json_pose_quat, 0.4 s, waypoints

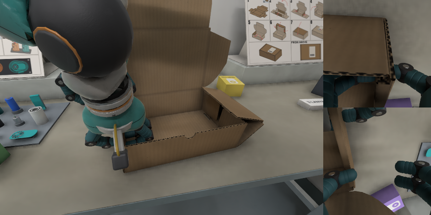R 461 139 92, 2 29 -96, -25 93 27, 51, tips 0 -37 134, 12 31 130, -12 31 130. L 407 81 22, 35 8 -93, -25 97 0, 5, tips 0 14 126, 12 -8 128, -12 -8 128. Base. Head 0 33. Camera 196 1 251, 84 0 -55, 0 -100 0
{"right": {"position": [0.461, 0.139, 0.092], "rotation": [0.029, -0.125, 0.982, 0.142], "gripper": 0.051, "thumb": [0.000, -0.037, 0.134], "index": [0.012, 0.031, 0.130], "middle": [-0.012, 0.031, 0.130]}, "left": {"position": [0.407, 0.081, 0.022], "rotation": [0.179, -0.123, 0.976, 0.020], "gripper": 0.005, "thumb": [0.000, 0.014, 0.126], "index": [0.012, -0.008, 0.128], "middle": [-0.012, -0.008, 0.128]}, "base": [0.000, 0.000, 0.000], "head": [0.000, 0.579]}

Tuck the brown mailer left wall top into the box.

{"right": {"position": [0.461, 0.106, 0.139], "rotation": [0.022, -0.096, 0.987, 0.128], "gripper": 0.049, "thumb": [0.000, -0.034, 0.129], "index": [0.012, 0.032, 0.130], "middle": [-0.012, 0.032, 0.130]}, "left": {"position": [0.407, 0.081, 0.020], "rotation": [0.178, -0.125, 0.976, 0.021], "gripper": 0.000, "thumb": [0.000, 0.000, 0.119], "index": [0.012, 0.001, 0.123], "middle": [-0.012, 0.002, 0.123]}}
